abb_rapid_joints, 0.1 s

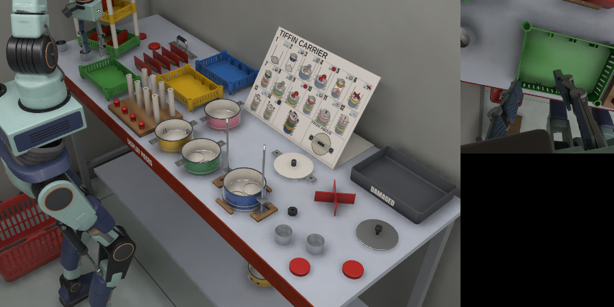R joints -46 23 -1 116 1 41 17, 335 302 127, 0 0 -100, 46 -89 0, 58. Torso joints 406. Base. Camera -351 -1339 1011, 49 61 -63, 78 -63 0
MoveAbsJ [-45.6,23.1,-1.1,115.8,0.7,41.0,16.5], vmax, fine, tool0;
g_MoveTo 58.0;
Set_torso [405.9];
Set_base [0.0,0.0,0.0];

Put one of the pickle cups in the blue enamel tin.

MoveAbsJ [-50.1,28.5,-0.5,109.0,0.4,42.1,22.8], vmax, fine, tool0;
Set_base [-0.1,-0.2,0.0];
